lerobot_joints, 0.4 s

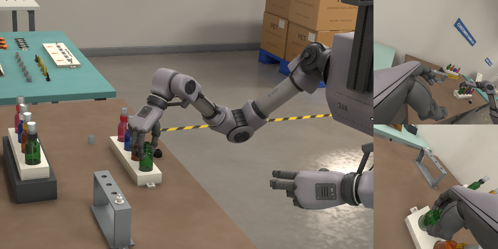R joints 24 33 109 44 -94 -5, 544 -380 89, -1 0 -100, 94 34 -1, 34, tips 15 21 124, 23 71 125, 5 70 125, -12 43 56, -28 40 51. L joints 25 42 115 100 -71 44, 500 202 251, -26 -90 -34, -96 28 0, 63, tips 15 -8 124, 24 -85 125, 5 -85 125, -11 -41 66, -27 -38 59. Torso joints 388. Base. Camera 1327 1052 787, -51 -79 -35, -85 52 5
{"right_j1.pos": 24.2, "right_j2.pos": 32.7, "right_j3.pos": 109.3, "right_j4.pos": 43.7, "right_j5.pos": -93.6, "right_j6.pos": -4.9, "right_grip.pos": 35, "right_thumb_x.pos": 14.8, "right_thumb_y.pos": 21.5, "right_thumb_z.pos": 124.2, "right_index_x.pos": 22.6, "right_index_y.pos": 70.6, "right_index_z.pos": 124.9, "right_middle_x.pos": 5.0, "right_middle_y.pos": 70.4, "right_middle_z.pos": 125.4, "right_ring_x.pos": -11.8, "right_ring_y.pos": 42.9, "right_ring_z.pos": 55.5, "right_little_x.pos": -27.8, "right_little_y.pos": 40.4, "right_little_z.pos": 50.7, "left_j1.pos": 25.3, "left_j2.pos": 42.0, "left_j3.pos": 115.2, "left_j4.pos": 100.5, "left_j5.pos": -71.2, "left_j6.pos": 44.4, "left_grip.pos": 65, "left_thumb_x.pos": 14.6, "left_thumb_y.pos": -7.8, "left_thumb_z.pos": 123.9, "left_index_x.pos": 24.0, "left_index_y.pos": -85.5, "left_index_z.pos": 125.1, "left_middle_x.pos": 5.0, "left_middle_y.pos": -85.4, "left_middle_z.pos": 125.4, "left_ring_x.pos": -11.3, "left_ring_y.pos": -40.5, "left_ring_z.pos": 65.9, "left_little_x.pos": -27.1, "left_little_y.pos": -37.9, "left_little_z.pos": 59.4, "t1.pos": 387.5, "forward.pos": 0.0, "left.pos": 0.0, "turn_left.pos": 0.0}

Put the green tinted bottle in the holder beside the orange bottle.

{"right_j1.pos": 24.0, "right_j2.pos": 32.3, "right_j3.pos": 109.1, "right_j4.pos": 43.3, "right_j5.pos": -93.5, "right_j6.pos": -5.3, "right_grip.pos": 25, "right_thumb_x.pos": 14.8, "right_thumb_y.pos": 25.4, "right_thumb_z.pos": 124.2, "right_index_x.pos": 22.6, "right_index_y.pos": 68.6, "right_index_z.pos": 124.9, "right_middle_x.pos": 5.0, "right_middle_y.pos": 68.3, "right_middle_z.pos": 125.4, "right_ring_x.pos": -11.7, "right_ring_y.pos": 43.0, "right_ring_z.pos": 55.4, "right_little_x.pos": -27.6, "right_little_y.pos": 40.5, "right_little_z.pos": 50.7, "left_j1.pos": 25.4, "left_j2.pos": 42.0, "left_j3.pos": 115.2, "left_j4.pos": 100.5, "left_j5.pos": -71.2, "left_j6.pos": 44.4, "left_grip.pos": 66, "left_thumb_x.pos": 14.6, "left_thumb_y.pos": -8.6, "left_thumb_z.pos": 123.8, "left_index_x.pos": 24.2, "left_index_y.pos": -85.5, "left_index_z.pos": 125.0, "left_middle_x.pos": 5.0, "left_middle_y.pos": -85.8, "left_middle_z.pos": 125.3, "left_ring_x.pos": -11.5, "left_ring_y.pos": -40.7, "left_ring_z.pos": 65.3, "left_little_x.pos": -27.3, "left_little_y.pos": -37.8, "left_little_z.pos": 58.8, "t1.pos": 387.5, "forward.pos": 0.1, "left.pos": 0.1, "turn_left.pos": 0.0}
